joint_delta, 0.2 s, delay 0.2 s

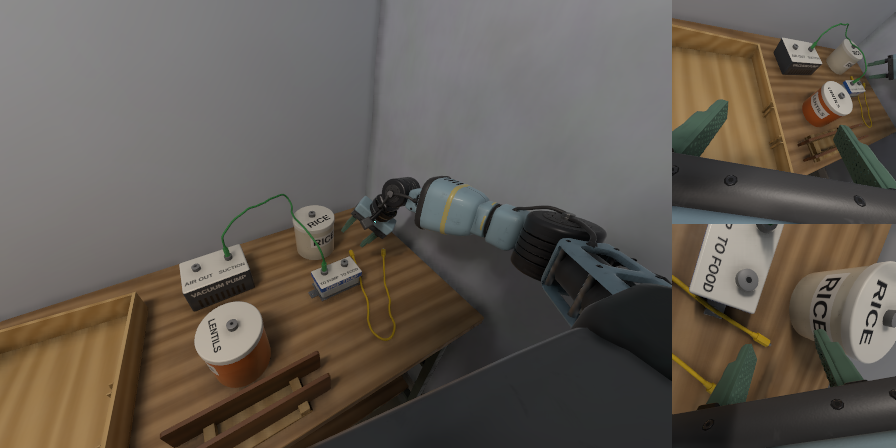R joints 75 42 -77 66 -88 53 -120, 619 -282 120, 36 39 -85, 58 62 53, 60. L joints -25 37 65 135 -81 80 -9, 271 433 304, 72 -46 -51, -35 -89 30, 110. Torso joints 519. Base. Head -20 39. Camera 89 -29 635, 73 -27 -63, -34 -94 0

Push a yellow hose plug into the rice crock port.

R537474408520300483452500 B500500500
